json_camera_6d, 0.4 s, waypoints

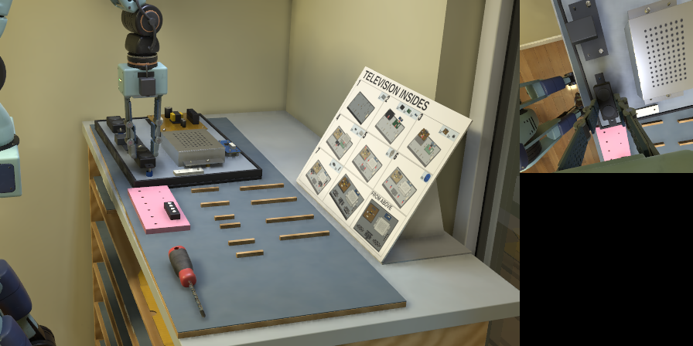R -255 -58 1726, -4 94 35, 93 -9 36, 35. Base. Camera 644, 4 -94 -35
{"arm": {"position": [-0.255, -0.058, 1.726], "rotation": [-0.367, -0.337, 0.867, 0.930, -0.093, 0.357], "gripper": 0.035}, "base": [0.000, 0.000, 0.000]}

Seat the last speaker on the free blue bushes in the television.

{"arm": {"position": [-0.256, -0.049, 1.729], "rotation": [-0.367, -0.337, 0.867, 0.929, -0.092, 0.357], "gripper": 0.026}, "base": [0.000, 0.000, 0.000]}
